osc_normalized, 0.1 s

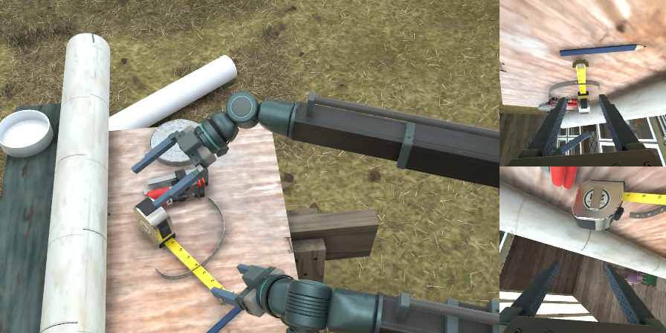R 939 65 162, 58 70 -42, -80 58 -14, 80. L 721 175 103, 68 -31 -67, 40 92 -1, 56. Camera 496 651 1070, 23 -59 -77, -93 -36 0

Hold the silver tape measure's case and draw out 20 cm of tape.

done
